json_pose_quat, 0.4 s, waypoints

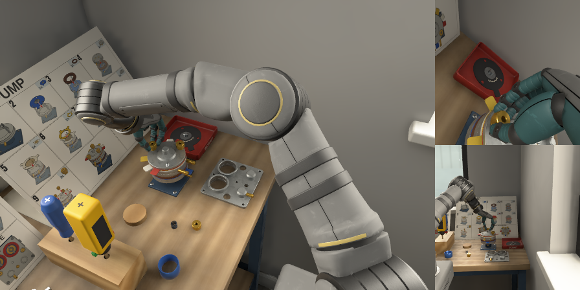R 536 -233 108, 1 0 -100, -19 -98 0, 11, tips 12 27 104, 20 49 105, 5 51 105. Base. Camera 143 204 638, 33 -64 -69, -90 -43 -3
{"arm": {"position": [0.536, -0.233, 0.108], "rotation": [0.001, -0.995, 0.095, -0.007], "gripper": 0.011, "thumb": [0.012, 0.027, 0.104], "index": [0.020, 0.049, 0.105], "middle": [0.005, 0.051, 0.105]}, "base": [0.000, 0.000, 0.000]}

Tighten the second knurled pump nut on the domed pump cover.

{"arm": {"position": [0.535, -0.232, 0.108], "rotation": [0.000, -0.922, 0.386, -0.004], "gripper": 0.000, "thumb": [0.016, 0.044, 0.098], "index": [0.018, 0.040, 0.101], "middle": [0.004, 0.044, 0.102]}}
